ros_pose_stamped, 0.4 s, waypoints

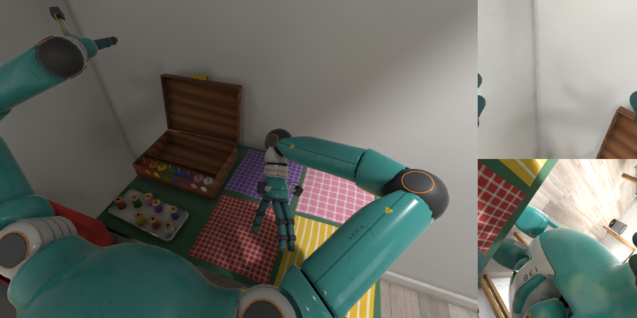R 309 -193 933, -72 -10 -69, -51 -60 62, 126, tips 0 -75 146, 12 74 147, -12 74 147. L 515 377 1283, 78 61 -17, 61 -79 0, 126, tips 0 75 145, 12 -74 147, -12 -74 147. Base. Camera -5 -226 1479, 70 24 -68, 30 -95 -3
right_pose: {position: {x: 0.3086, y: -0.1935, z: 0.9329}, orientation: {x: 0.831, y: -0.391, z: -0.333, w: 0.215}}
right_gripper: {position: 0.1261}
right_thumb: {thumb_x: 0.0000, thumb_y: -0.0750, thumb_z: 0.1456}
right_index: {index_x: 0.0115, index_y: 0.0737, index_z: 0.1467}
right_middle: {middle_x: -0.0115, middle_y: 0.0737, middle_z: 0.1467}
left_pose: {position: {x: 0.5148, y: 0.3768, z: 1.2832}, orientation: {x: -0.723, y: -0.249, z: -0.610, w: 0.208}}
left_gripper: {position: 0.1261}
left_thumb: {thumb_x: 0.0000, thumb_y: 0.0751, thumb_z: 0.1454}
left_index: {index_x: 0.0115, index_y: -0.0741, index_z: 0.1465}
left_middle: {middle_x: -0.0115, middle_y: -0.0741, middle_z: 0.1465}
base: {forward: 0.0000, left: 0.0000, turn_left: 0.000}

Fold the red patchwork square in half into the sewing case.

right_pose: {position: {x: 0.3342, y: -0.1964, z: 0.9319}, orientation: {x: 0.795, y: -0.562, z: -0.161, w: 0.159}}
right_thumb: {thumb_x: 0.0000, thumb_y: -0.0749, thumb_z: 0.1456}
right_index: {index_x: 0.0115, index_y: 0.0736, index_z: 0.1468}
right_middle: {middle_x: -0.0115, middle_y: 0.0736, middle_z: 0.1468}
left_pose: {position: {x: 0.5148, y: 0.3767, z: 1.2835}, orientation: {x: -0.723, y: -0.250, z: -0.610, w: 0.208}}
base: {forward: -0.0001, left: -0.0001, turn_left: 0.000}
